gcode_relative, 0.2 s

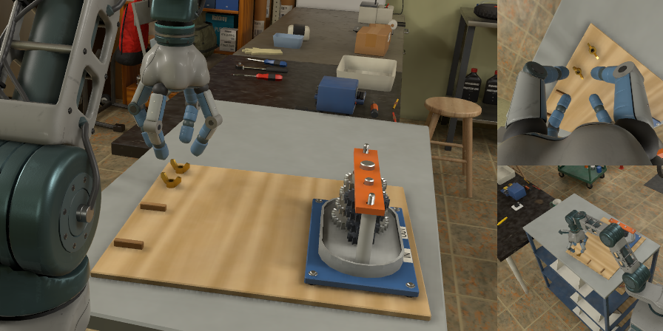R 668 -6 89, -1 0 -100, -25 -97 0, 60, tips 0 -40 157, 39 0 157, 0 39 157, -39 0 157. Base. Camera -221 -210 436, 92 8 -39, 11 -99 5

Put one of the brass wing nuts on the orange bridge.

G91 G1 X1.5 Y3.6 Z-20.0 A-0.1 B0.0 C-1.3 S59.9
